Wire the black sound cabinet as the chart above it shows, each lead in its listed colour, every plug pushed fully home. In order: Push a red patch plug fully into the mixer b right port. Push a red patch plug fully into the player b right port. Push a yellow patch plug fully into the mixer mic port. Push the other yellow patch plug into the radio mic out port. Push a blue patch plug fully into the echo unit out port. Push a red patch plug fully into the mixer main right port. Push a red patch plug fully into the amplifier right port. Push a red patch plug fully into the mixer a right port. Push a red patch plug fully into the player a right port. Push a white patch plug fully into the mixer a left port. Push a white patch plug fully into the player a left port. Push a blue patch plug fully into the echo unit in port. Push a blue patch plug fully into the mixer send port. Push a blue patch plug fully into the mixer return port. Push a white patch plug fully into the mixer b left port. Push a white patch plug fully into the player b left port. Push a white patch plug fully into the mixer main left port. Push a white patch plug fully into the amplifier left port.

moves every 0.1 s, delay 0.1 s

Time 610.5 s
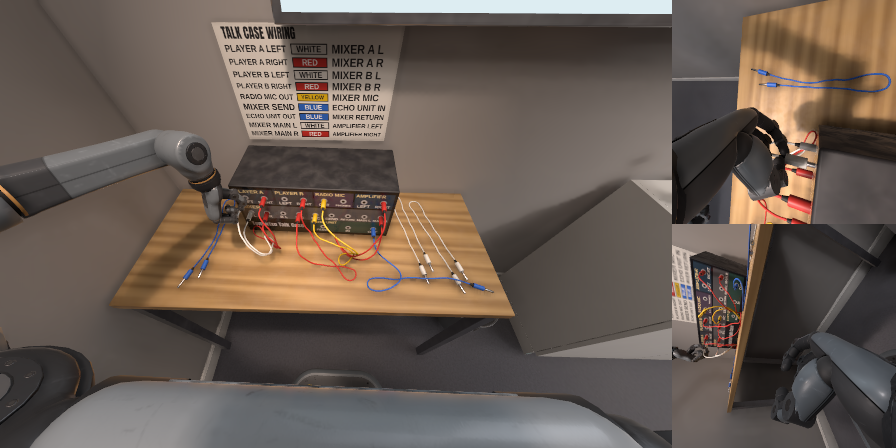C552 R541679240405481524512549586013t517526608i526567609m506544575r487541567e578598178 L438624356554575538553435554000t513462605i525446608m506455568r487458560e386551277 E502552

L499500500t505511502i501493500r500501504
L499500498501502499500t503504501i500498500
L500499495502504499500t502500500r500501501
L500499492502505499500
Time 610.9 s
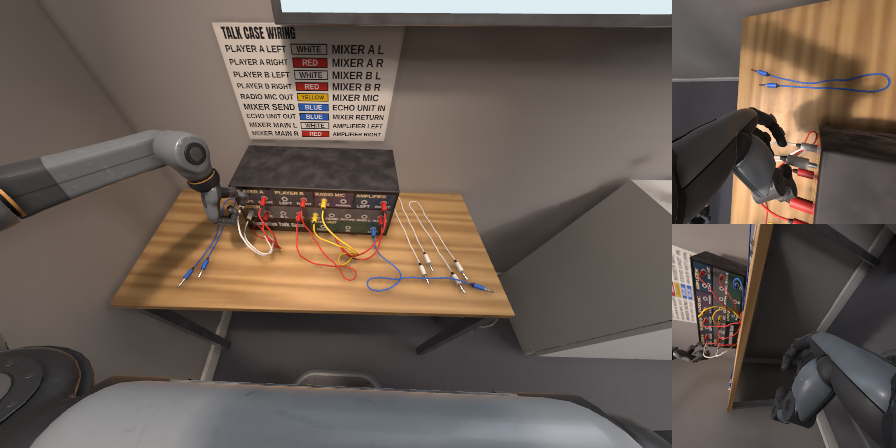C552 R541679240405481524512549586013t517526608i526567609m506544575r487541567e578598178 L438624355555575538554434553015t518476608i526433609m506456575r487460567e385551276 E502552

L499498492502506499500t500498500
L499499493502505500500
L500500495502504500500
hold
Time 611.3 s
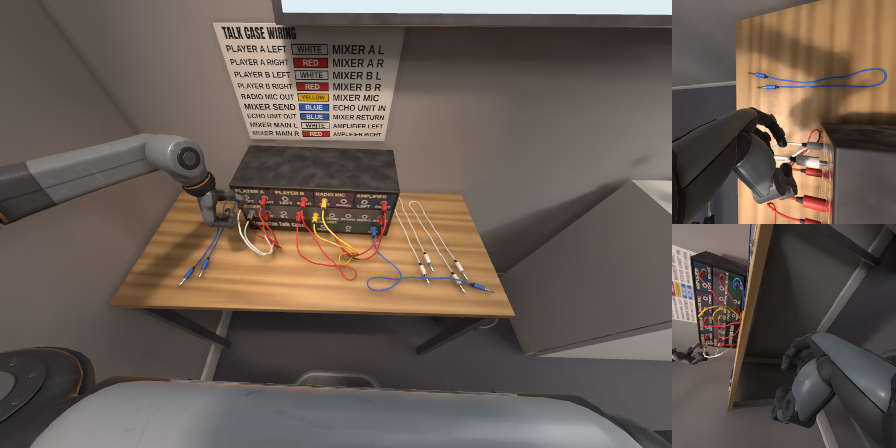C552 R541679241405481524512549586013t517526608i526567609m506544575r487541567e578598178 L438623352558573536557432546012t518474608i526433609m506456575r487460567e384549273 E502552

hold
hold
L500500503
L500501506499501500500
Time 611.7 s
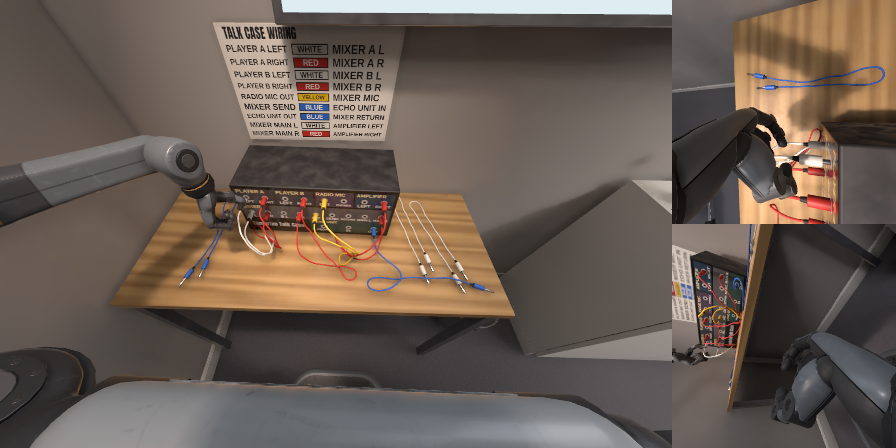C552 R541679241405481524512549586013t517526608i526567609m506544575r487541567e578598178 L438623352559572536558431544012t518473608i526433609m506456575r487460567e383549272 E502552

L500502507
L500502507
L500501506
L500501505
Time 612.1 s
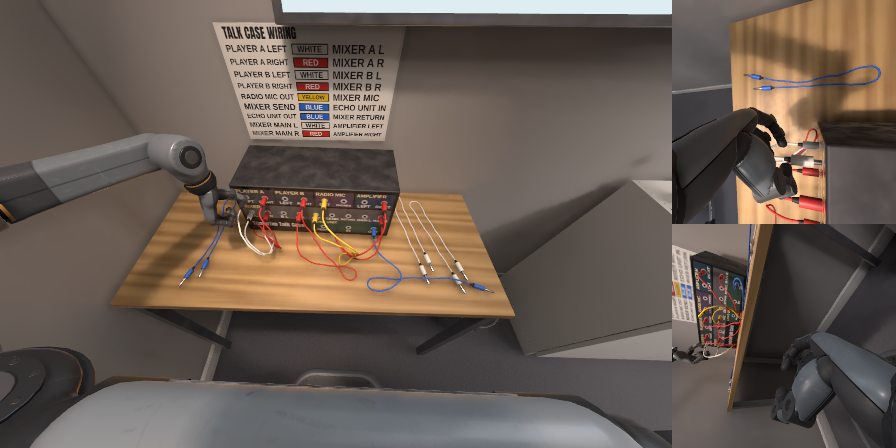C552 R541679241405481524512549586013t517526608i526567609m506544575r487541567e578598178 L438624355559573534558432544012t518473608i526433609m506456575r487460567e384550274 E502552

L500500503499500500500
hold
L500500500
hold
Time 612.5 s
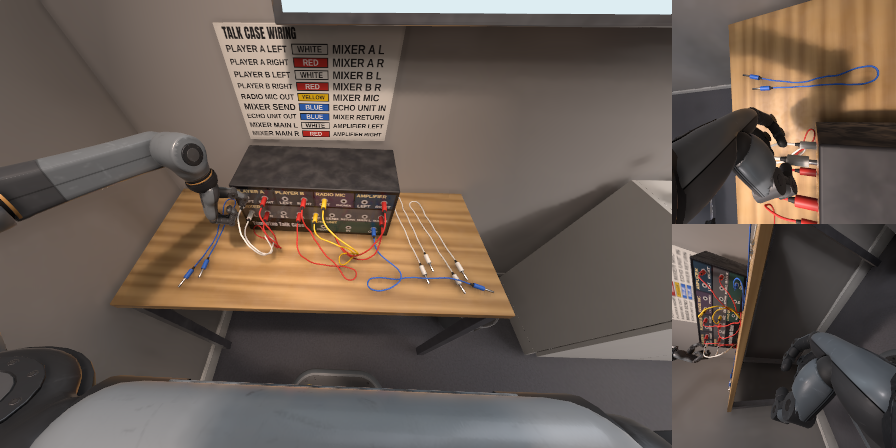C552 R541679241405481524512549586013t517526608i526567609m506544575r487541567e578598178 L438624356559573534558432545012t518473608i526433609m506456575r487460567e385551276 E502552

Lt500498500i500503500
Lt500496500i500505500
hold
Lt500501500i500505500
Li500505500
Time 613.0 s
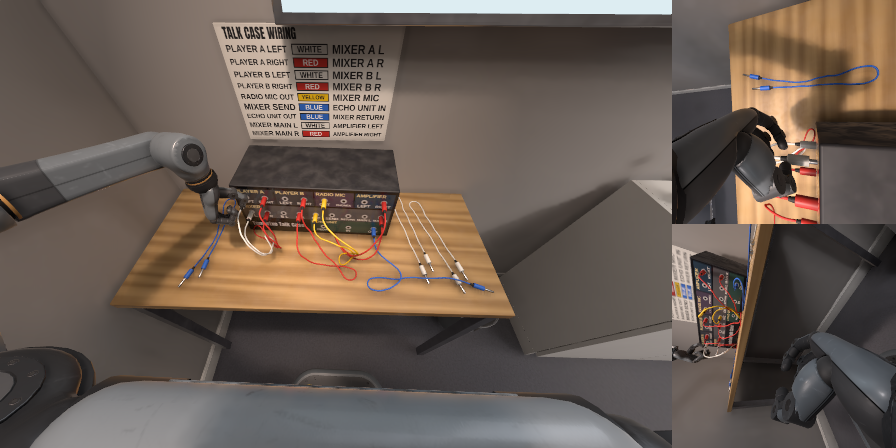C552 R541679241405480524512549586013t517526608i526567609m506544575r487541567e578598178 L438624356559573534558432545008t517472608i525438609m506456575r487460567e385551276 E502552

Li500505500
Li500505500
Li500505500
Li500505500
Lt500499500i500503500
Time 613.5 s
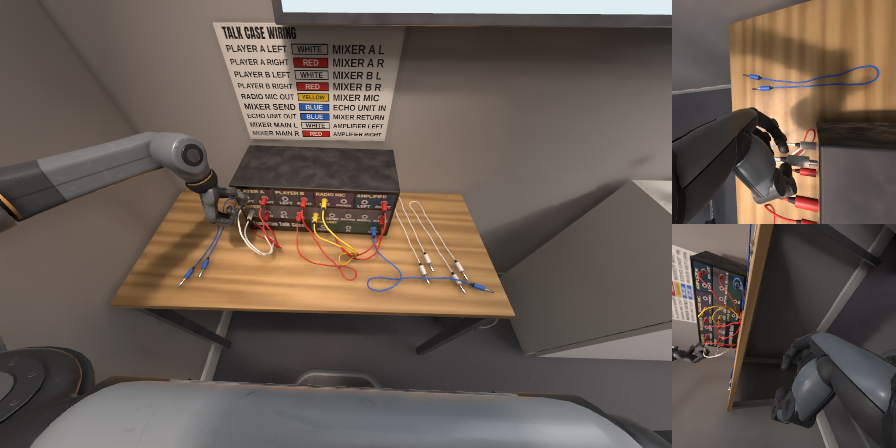C552 R541679241405481524512549586013t517526608i526567609m506544575r487541567e578598178 L438624356559573534558432545006t518473608i525446609m506456575r487460567e385551276 E502552

Lt500495498i500502498m500500499r500500499
Lt500497500i500502500m500499500r500500499
Lt500498499i500502499m500499500
Lt501495498i500507497m500500498r500500498
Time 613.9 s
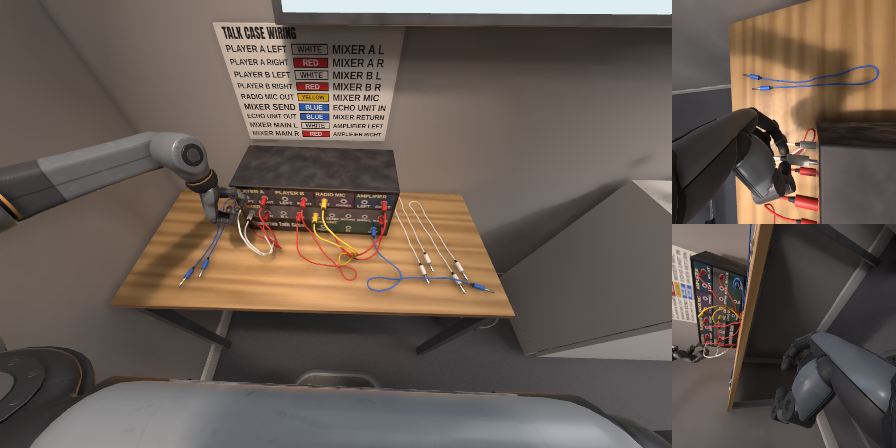C552 R541679241405480524512549586013t517526608i526567609m506544575r487541567e578598178 L438624356559573534558432545003t517471608i524447609m506456574r487460566e385551276 E502552

Lt501491495i499510493m500500497r500500497
Lt501494497i499506496
Lt502496498i500505497m500500497r500500497
Lm500500497r500500497
Lm500500497
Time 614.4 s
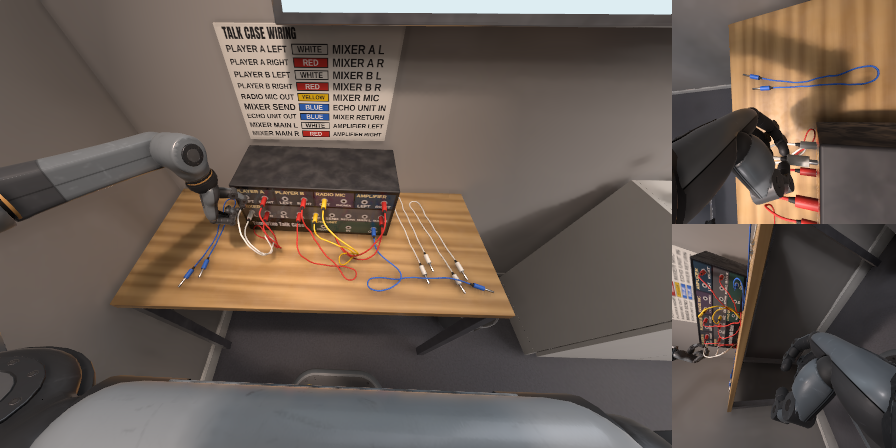C552 R541679241405481524512549586013t517526608i526567609m506544575r487541567e578598178 L438624356559573534558432545002t516470608i524448609m506456571r487460563e385551276 E502552

Lm500500497r500500497
hold
Lt502497499i500504498m500500498
Lt501499499i500501499m500500501r500500501
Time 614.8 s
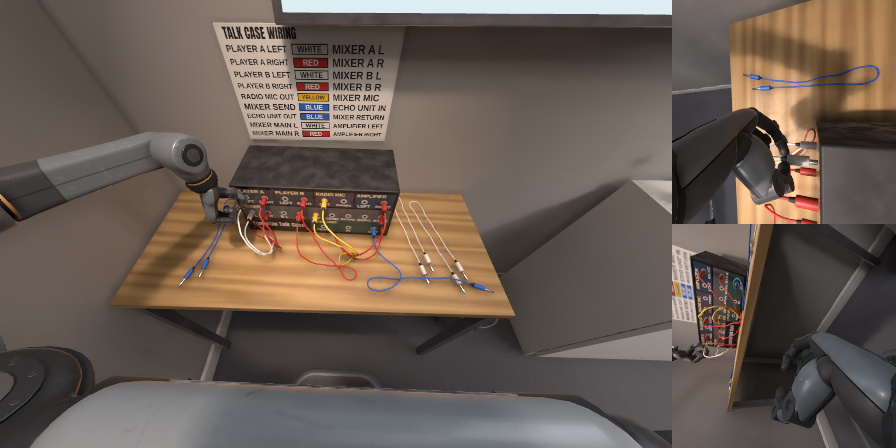C552 R541679241405481524512549586013t517526608i526567609m506544575r487541567e578598178 L438624356559573534558432545002t516470608i524448609m506456567r487460559e385551276 E502552

Lt500501500i500499500
Lt500502500i500498500
Lt500503500i500498500
Lt500503500i500497500
Lt501505500i501493500m500500501r500500501
Lt501505500i501488500m500500504r500500504
Lt501502500m500500505r500500505
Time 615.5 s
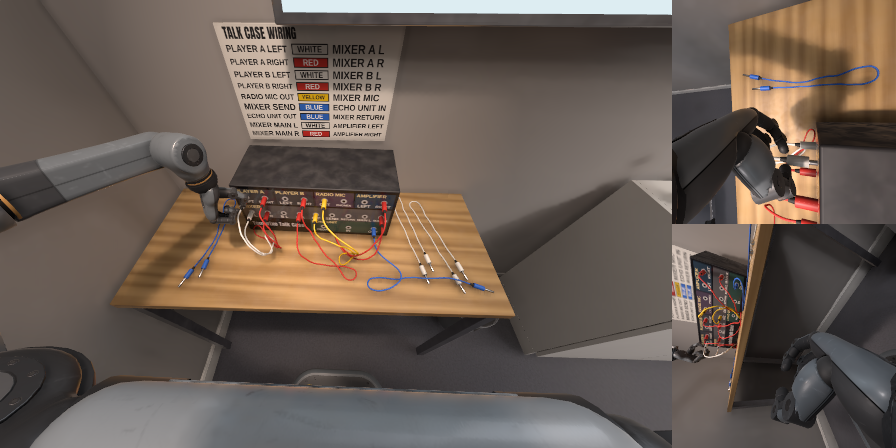C552 R541679241405481524512549586013t517526608i526567609m506544575r487541567e578598178 L438624356559573534558432545010t516476608i525442609m506456569r487460561e385551276 E502552

Lt501498499
Lt500496499m500500503r500500503
hold
hold
hold
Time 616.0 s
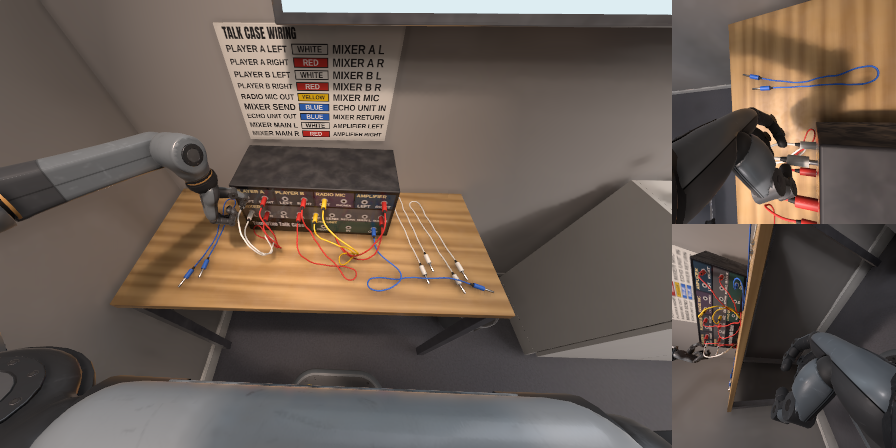C552 R541679241405481524512549586013t517526608i526567609m506544575r487541567e578598178 L438624356559573534558432545012t517474607i526434609m506456575r487460566e385551276 E502552

hold
L500500498501499501500
L499500497
hold
L500500499
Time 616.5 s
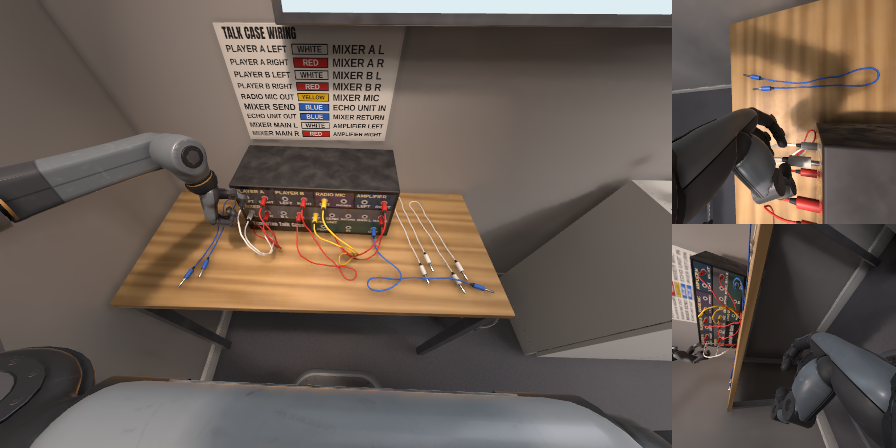C552 R541679241405481524512549586013t517526608i526567609m506544575r487541567e578598178 L438624355558573535558432545012t517474607i526434609m506456575r487460566e384550275 E502552

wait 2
Lt501498500i500503500
Lt500496500i499505500
Lt500498500
Lt500501500i499505500
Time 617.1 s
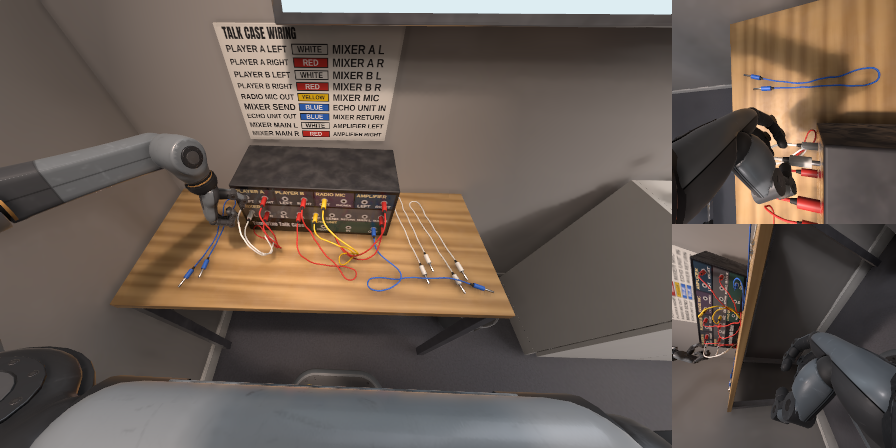C552 R541679241405481524512549586013t517526608i526567609m506544575r487541567e578598178 L438624355558573535558432545010t517473607i525436609m506456575r487460566e384550275 E502552

Li499505500
Li500505500
Li499505500
Li499505500
